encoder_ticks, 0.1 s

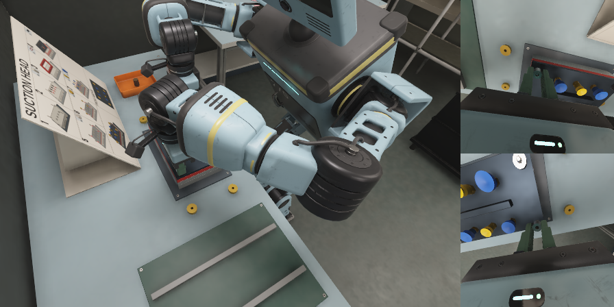R joints 136 30 -84 113 -76 97 -96, 439 -96 89, 0 0 -100, 0 -100 0, 17. L joints 143 24 -99 90 108 -90 65, 539 95 84, 0 1 -100, 0 -100 -1, 17. Torso joints 305. Base. Camera 627 440 589, -34 -50 -79, -86 50 6
3590,2392,1088,3328,1184,3151,951,17,3672,2316,922,3067,3271,1028,2783,17,305,0,0,2048

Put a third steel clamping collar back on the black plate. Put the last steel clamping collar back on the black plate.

3583,2393,1083,3333,1176,3145,953,8,3666,2317,919,3069,3265,1034,2785,8,305,0,0,2048
